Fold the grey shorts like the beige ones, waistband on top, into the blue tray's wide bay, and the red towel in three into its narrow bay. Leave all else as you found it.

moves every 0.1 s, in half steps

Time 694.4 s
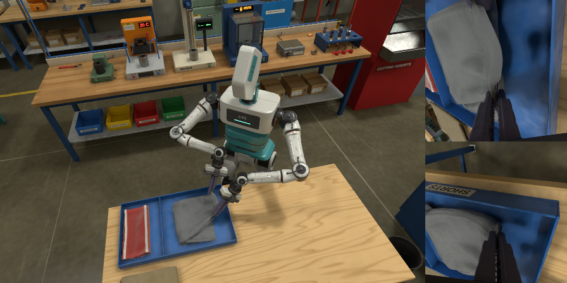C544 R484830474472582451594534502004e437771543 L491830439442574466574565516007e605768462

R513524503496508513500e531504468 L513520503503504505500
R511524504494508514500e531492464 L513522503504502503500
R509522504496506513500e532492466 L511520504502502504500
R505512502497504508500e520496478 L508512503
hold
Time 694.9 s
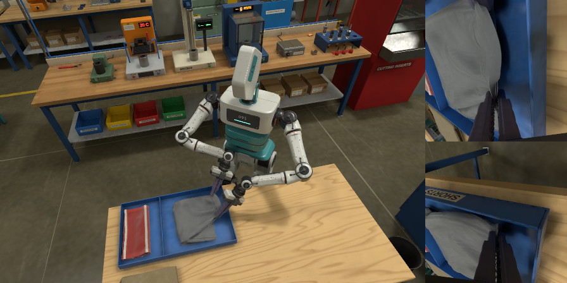C544 R487836475460576449590544495004e445771535 L494835439439572468572568516007e609770464

hold
hold
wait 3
R500500500500500500520 L500498500500500500518
hold
L500500500
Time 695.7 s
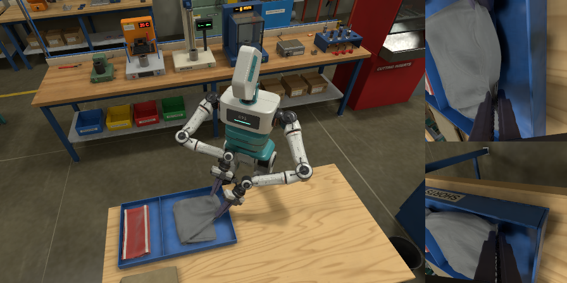C544 R487836475460576450590544495004e445770535 L494835439439572468572568516015e609770464

hold
hold
hold
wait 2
R509492509e504486491 L511492504
R517484516e508472480 L519484506
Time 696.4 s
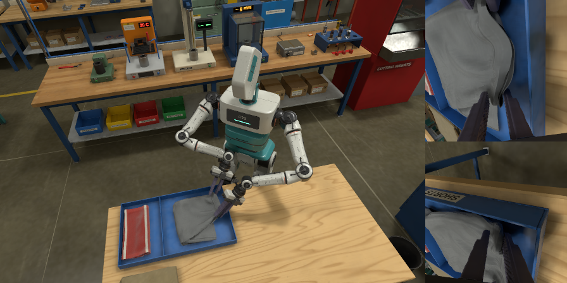C544 R487835475460576450590544495024e445769534 L495834440439572468572568516025e610770464

R520480517e511466477 L523480506501502502500
R515480517e511466478 L523482506
R515478517e511462478 L522480507
R515478517e511460478 L519480506
R514476515503500501500e514460479 L518480504
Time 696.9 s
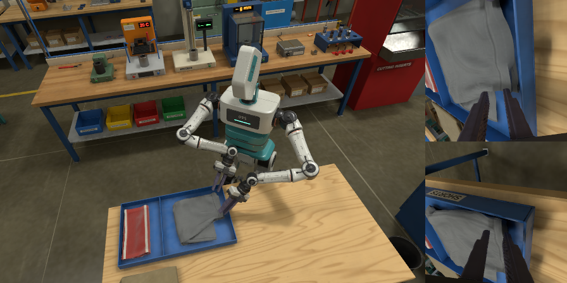C544 R492830480460576449590544495024e448759528 L501829441438572469571568515025e617767464

R512476514e515460481 L515478503
R510476515e512454483 L515476503
R510476515e511456486 L514476502
R511476512e512470489 L514476502
R511474512e511466490 L513476500
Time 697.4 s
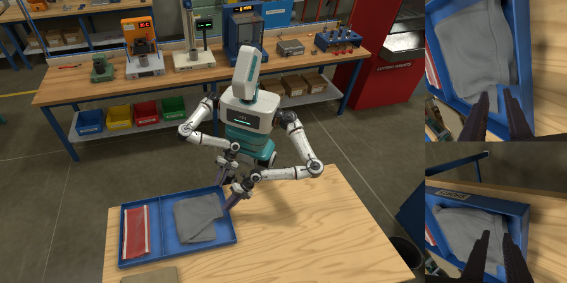C544 R495823484459576450589544495024e451749524 L505822442438572469571568515025e622763464

R509472513e509460491 L512474501
R507472514e508468494 L511472499
R507474514e504478495 L510472497
R506472512e507468496 L511472495
R505470511e512460496 L510474497
